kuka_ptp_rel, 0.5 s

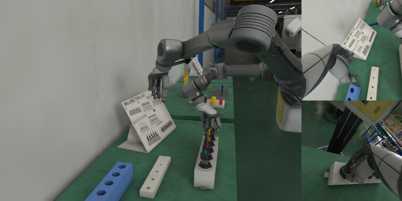R joints 79 39 -74 114 121 -77 -75, 434 -13 128, 0 0 -100, -94 33 0, 38, tips 14 24 134, 26 78 135, 7 77 135, -11 44 69. L joints 127 82 -118 118 113 -39 7, 610 257 354, 0 0 -100, -73 68 0, 45, tips 14 -20 134, 26 -81 136, 7 -81 135, -11 -43 71. Torso joints 766. Base. Camera 240 1289 627, 36 -90 -25, -93 -37 -2

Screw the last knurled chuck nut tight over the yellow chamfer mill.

R: PTP_REL {A1 3.15, A2 -9.09, A3 -1.25, A4 -3.61, A5 -1.18, A6 -19.81, A7 -27.34}
R: GRIP(18.7)
R: SET_thumb({thumb_x 3.2, thumb_y 33.1, thumb_z -10.2})
R: SET_index({index_x -1.8, index_y -17.0, index_z -3.9})
R: SET_middle({middle_x 0.0, middle_y -15.1, middle_z -4.5})
R: SET_ring({ring_x 0.0, ring_y -0.1, ring_z -1.7})
L: PTP_REL {A1 0.24, A2 -0.09, A3 -0.01, A4 0.17, A5 -0.17, A6 -0.08, A7 0.40}
L: GRIP(45.1)
SET_base({forward -0.1, left -0.1, turn_left -0.05})
